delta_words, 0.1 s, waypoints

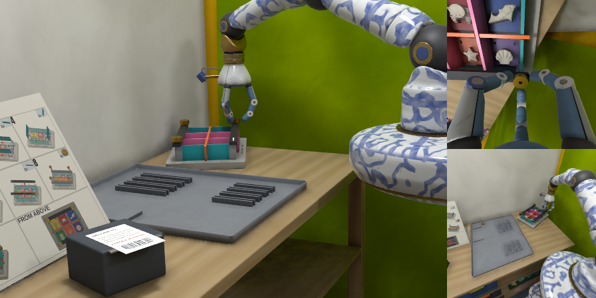R 17 404 2033, -1 100 -3, 51 3 86, 35, tips 0 -26 146, 22 13 146, -22 13 146. Base. Camera 1286, -1 24 97, 100 4 0

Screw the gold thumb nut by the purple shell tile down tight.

R right 0 ccw 23 tipleft 1 open 1t500500500i500500500m500500500 B500500500
